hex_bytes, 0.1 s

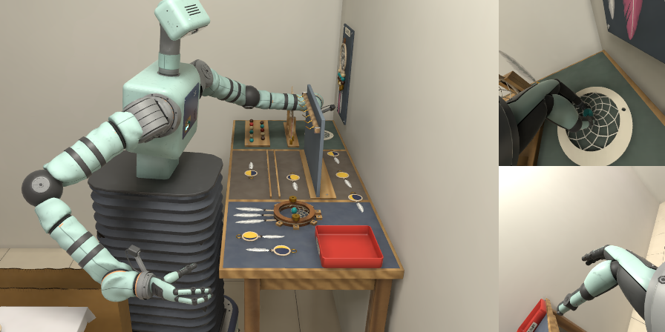R -114 714 899, 91 -8 41, 42 5 -91, 81, tips 13 -10 103, 18 89 104, 3 90 105. L 317 782 2039, 33 94 3, 24 -5 -97, 7, tips 13 -22 104, 13 -47 106, 5 -37 58. Base. Camera 798, 0 42 91, 100 0 0

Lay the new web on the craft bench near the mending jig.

8008008008008008000008008008008008008008008008008128017CF800800800FFF7FE82F8127F77CE8158007FF7ED800800800
